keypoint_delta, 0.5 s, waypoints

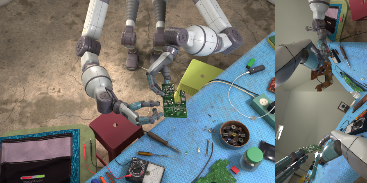R 88 1245 756, 97 -11 21, 20 -4 -98, 11, tips 38 43 154, 37 97 155, 7 51 135. L 113 1180 803, 24 41 -88, 97 -19 17, 0, tips 20 -54 151, 31 -63 155, 6 -62 154. Camera 1397, 0 83 56, 100 0 0

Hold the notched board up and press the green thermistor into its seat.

R466454477490566521499553516t499499500i494502500m500499501 L501502501500499499500499499t504475489i497522490m501511494
